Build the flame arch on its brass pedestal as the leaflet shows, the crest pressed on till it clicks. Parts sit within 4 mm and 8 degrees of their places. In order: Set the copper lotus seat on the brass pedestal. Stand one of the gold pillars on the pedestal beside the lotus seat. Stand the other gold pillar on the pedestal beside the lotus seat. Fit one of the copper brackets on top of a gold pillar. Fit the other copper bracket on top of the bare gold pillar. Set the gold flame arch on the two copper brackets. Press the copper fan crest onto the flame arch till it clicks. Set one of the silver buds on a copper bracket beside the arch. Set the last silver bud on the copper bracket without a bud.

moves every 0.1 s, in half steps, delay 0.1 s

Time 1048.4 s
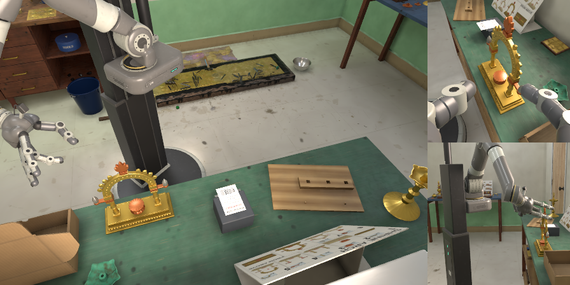C546 R380663402584552482482496402060t500457676i530624657m500540678r470625657e371557465

done
